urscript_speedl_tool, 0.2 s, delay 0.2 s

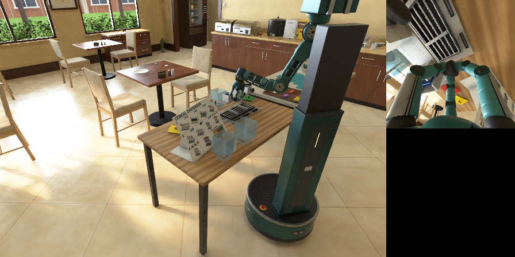R 311 686 1602, -12 98 13, -30 9 -95, 16, tips 0 -17 151, 15 9 152, -13 8 151. Base. Camera 1613, -1 51 86, 100 2 0

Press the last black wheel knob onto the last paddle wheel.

speedl(in_tool([-0.018, -0.012, 0.004, -0.03, 0.04, 0.00]), a=5)
rq_move(252)
set_thumb([0.000, 0.000, 0.000])
set_index([0.000, 0.000, 0.000])
set_middle([0.000, 0.000, 0.000])
set_base([0.000, 0.000, 0.00])
